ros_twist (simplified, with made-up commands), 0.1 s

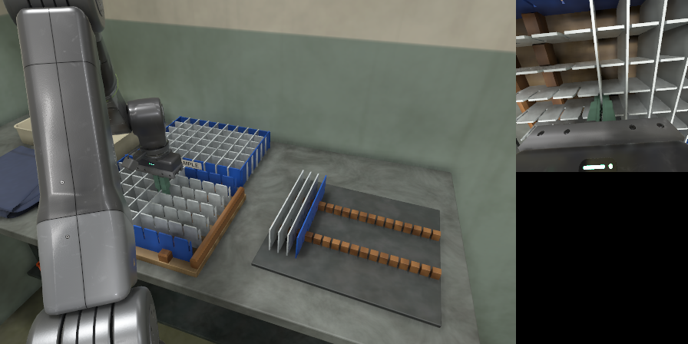R 521 246 69, 2 0 -100, 0 100 0, 2. Base. Camera -76 -238 630, 78 29 -56, 35 -94 0

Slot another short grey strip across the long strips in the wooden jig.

twist: {linear: {x: 0.003, y: -0.001, z: 0.000}, angular: {x: 0.00, y: 0.00, z: 0.00}}
gripper: {position: 0.012}
cmd_vel: {linear: {x: 0.000, y: 0.000}, angular: {z: 0.00}}
